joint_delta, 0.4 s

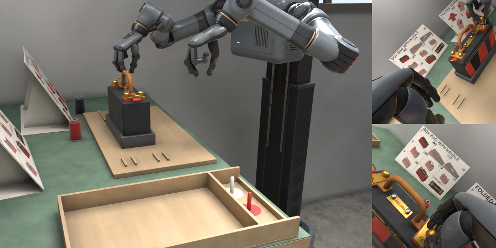R joints 49 47 -42 112 37 -91 61, 621 -136 228, 0 0 -100, 100 -8 0, 12, tips 16 31 124, 25 60 125, 6 60 125, -14 43 57. L joints 38 63 -14 109 76 -82 4, 600 266 288, -1 1 -100, -82 57 1, 22, tips 17 -27 124, 25 -66 125, 6 -66 125, -13 -41 66. Torso joints 700. Base. Camera 1334 1163 519, -57 -76 -32, -80 60 1

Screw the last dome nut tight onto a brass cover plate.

R498500500501499501501488t501509498i500495499m500495498r500500500 L500500500500500500500501t500500500i500500499m500500500r500500500 B500500500
